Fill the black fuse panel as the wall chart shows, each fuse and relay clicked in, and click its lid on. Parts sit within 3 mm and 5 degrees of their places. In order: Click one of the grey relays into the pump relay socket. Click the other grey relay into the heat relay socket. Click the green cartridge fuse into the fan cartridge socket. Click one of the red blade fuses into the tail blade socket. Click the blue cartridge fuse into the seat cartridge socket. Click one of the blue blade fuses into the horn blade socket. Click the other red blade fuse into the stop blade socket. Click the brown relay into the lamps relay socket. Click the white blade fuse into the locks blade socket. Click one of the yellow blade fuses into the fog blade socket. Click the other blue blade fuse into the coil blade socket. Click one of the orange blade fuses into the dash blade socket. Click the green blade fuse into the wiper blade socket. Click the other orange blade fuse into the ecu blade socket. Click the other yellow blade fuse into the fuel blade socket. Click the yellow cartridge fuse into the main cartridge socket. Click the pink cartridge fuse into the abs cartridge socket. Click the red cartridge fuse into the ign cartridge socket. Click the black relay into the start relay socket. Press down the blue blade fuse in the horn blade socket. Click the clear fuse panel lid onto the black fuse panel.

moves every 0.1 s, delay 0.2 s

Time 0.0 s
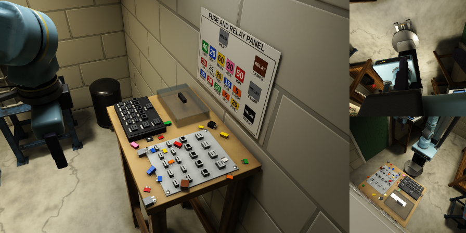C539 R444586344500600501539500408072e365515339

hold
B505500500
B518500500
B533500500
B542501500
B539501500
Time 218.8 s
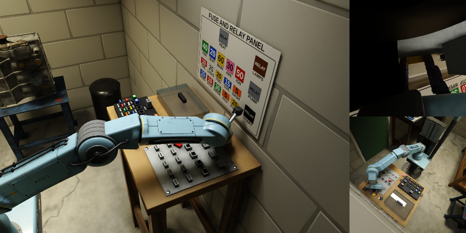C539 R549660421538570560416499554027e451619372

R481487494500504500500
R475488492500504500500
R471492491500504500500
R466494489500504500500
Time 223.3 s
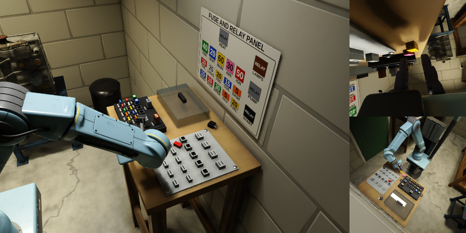C539 R471655400467570563412501453023e420576348

R499512500500494500500
R500514500
R500510500
R499506499
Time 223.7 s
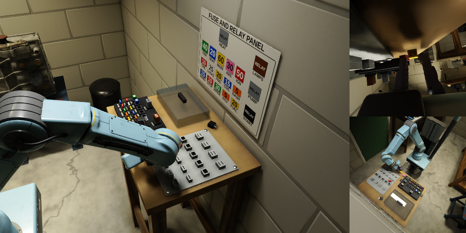C539 R471658400457570557421501439023e427581349

R498502499
R498501499500500500478
hold
R499501499
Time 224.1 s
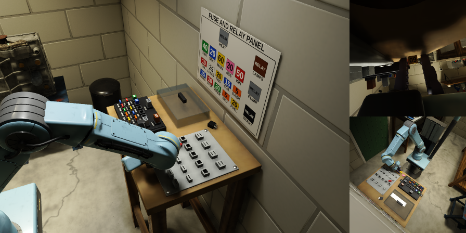C539 R471660400457570557421501439022e427582349

hold
hold
hold
hold
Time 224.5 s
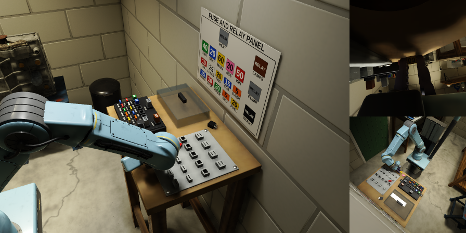C539 R470660400456570557421500439014e427582349

hold
R500494501
R500487502499500498500
R500480506497495490500
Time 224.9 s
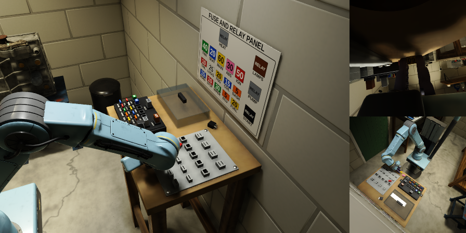C539 R470660400456570557421500439014e427582349

R499477513496489482500
R497478525494484475500
R497481534492481471500
R496483540492480469500
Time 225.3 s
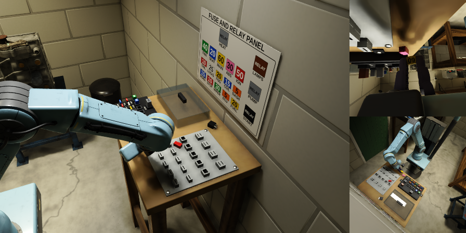C539 R470653403463578551427509432014e421577351

R497486542492480468500
R497489543492481469500
R496490544492481469500
R496491544492480468500
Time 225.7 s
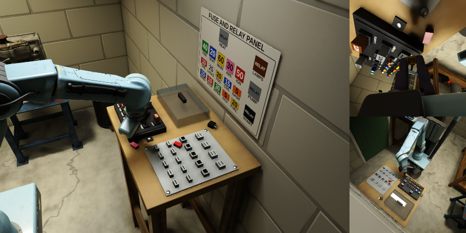C539 R469645421494595531463527411014e409571361

R497492544492480468500
R497494545492480468500
R497495543492480468500
R497497538493481469500
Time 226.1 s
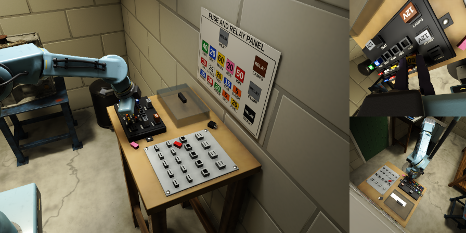C539 R467641440531592523504523403014e399568371

R498499532494483472500
R499505520495488480500
R499509509497494489500
R501507501499498496500
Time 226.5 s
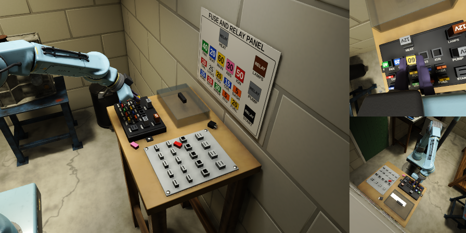C539 R466640456560575528537505407014e391569382

R500503500500499499500
hold
hold
R500504499
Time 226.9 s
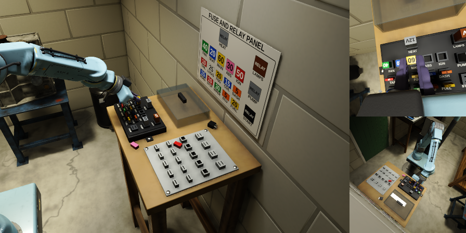C539 R466642457564571529540501408014e388569385

R500508499
R500509500
R500508500
R500507500e503501502
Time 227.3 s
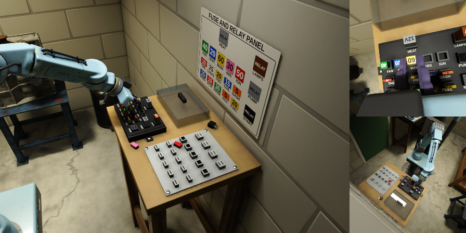C539 R466645457564571529540501408014e388570386

R500506500e503501501
R500506500
R500507500
R500510500
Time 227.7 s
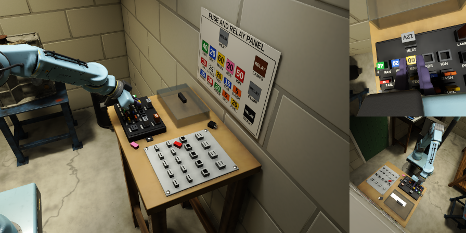C539 R466647456564572528540501408014e389570387

R500512501499500501500
R500512501
R500515501499500502500
R500518501499500503500
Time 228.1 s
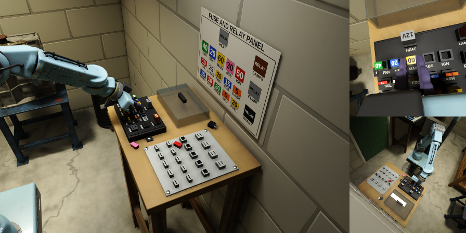C539 R466649456565571528540500408014e388571389

R500517501499500503500
R500517501
hold
R500512501
R500507501499500502500
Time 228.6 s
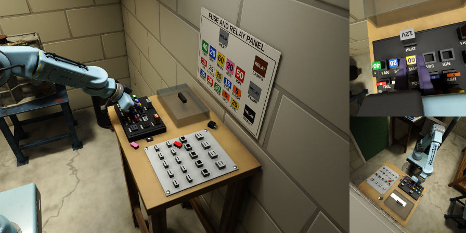C539 R466650456565571529540501408014e389571389

R500504500
R500501500500500501500
hold
R500500501
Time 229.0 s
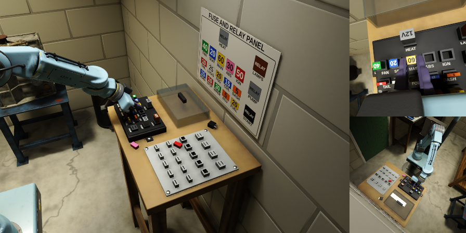C539 R466650456564571528540501408014e389571389

hold
R500500500500500500500
hold
hold
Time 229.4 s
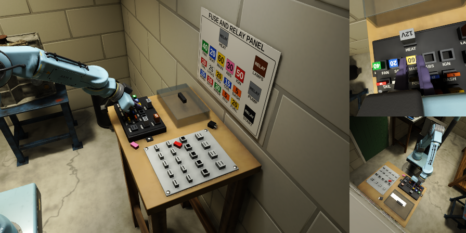C539 R466650456564572528540501408014e389571389

R500500500500500500510
R500500500500500500505
hold
R500500500
hold
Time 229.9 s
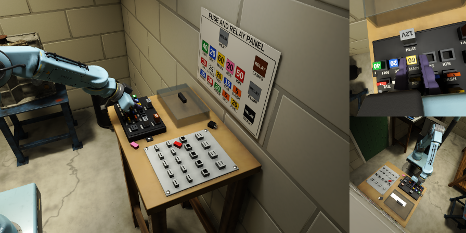C539 R466650457564572528540501408019e389571389

hold
R496490499
R492481497500501501500
R494483491501506510500
R499493485502510519503
R503498477504514526500
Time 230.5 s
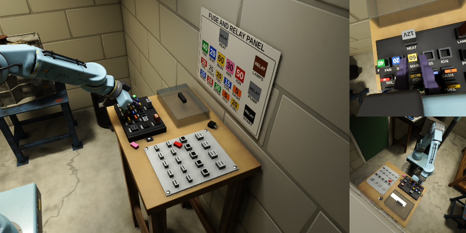C539 R464646456564572528539501408019e388569386

R503501472505516531500
R505503467505518534500
R506503464505518536500
R506503463505519537500
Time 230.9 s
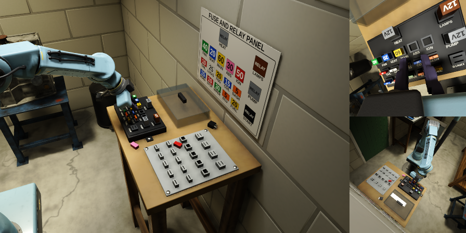C539 R464644447540589522517516403022e396569377

R508505461506520538500
R508506462506520538500
R508507463505520538500
R508508467505519536500
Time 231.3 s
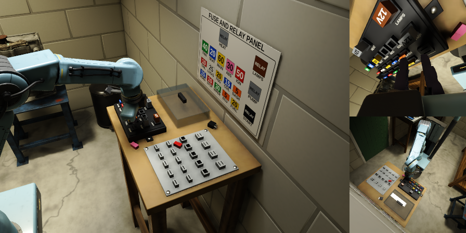C539 R467645431495597525478523405022e410572369

R507510471505517534500
R505512478504514528500
R502514489502509518500
R500511496501505510500
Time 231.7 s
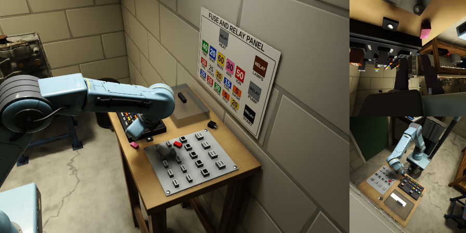C539 R470648417456580540444510418022e425581360

R500506499
hold
R500500500500500500500
hold
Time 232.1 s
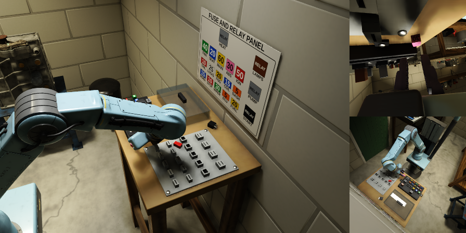C539 R471652414446570546436501424022e431585358

R499504498
R496510495
R495513494
R497512497
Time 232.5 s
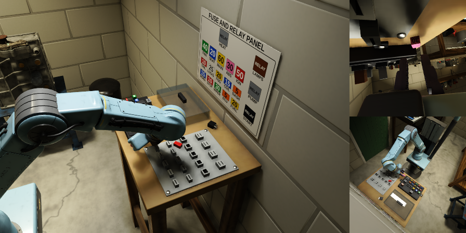C539 R470653413446570546436501424022e431585358

R499510500
R500510500e505504497
R500508500
R501506500
